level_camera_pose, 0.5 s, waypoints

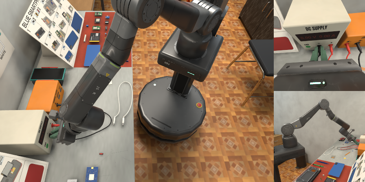R -310 699 252, -75 66 -3, -4 0 100, 8. Base. Camera 751, 2 83 55, 100 -2 0
R423675313425566497496500600008 B500500500

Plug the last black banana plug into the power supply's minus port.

R422675313424565497496500600021
